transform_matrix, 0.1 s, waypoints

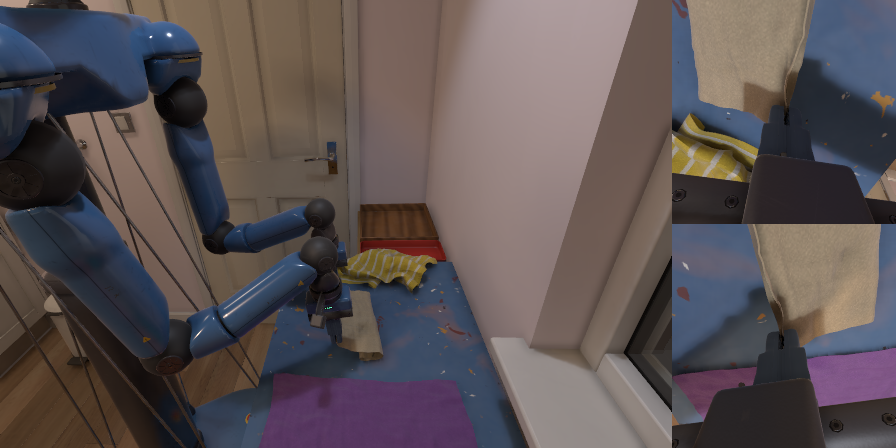R 432 -35 891, 10 1 -99, 99 7 11, 3. L 416 147 890, 10 1 -99, -99 -7 -10, 3. Base. Camera 494 -612 1504, -7 87 -48, 100 6 -5
right matrix: -0.071 0.992 0.105 0.432 0.997 0.070 0.008 -0.035 0.001 0.105 -0.994 0.891; gripper: 0.003
left matrix: 0.073 -0.992 0.103 0.416 -0.997 -0.073 0.010 0.147 -0.002 -0.103 -0.995 0.890; gripper: 0.003
base: 0.000 0.000 0.000

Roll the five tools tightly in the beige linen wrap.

right matrix: -0.071 0.994 0.083 0.430 0.997 0.070 0.008 -0.035 0.002 0.084 -0.996 0.879; gripper: 0.004
left matrix: 0.073 -0.994 0.084 0.414 -0.997 -0.073 0.009 0.147 -0.003 -0.085 -0.996 0.879
base: 0.000 0.000 -0.001
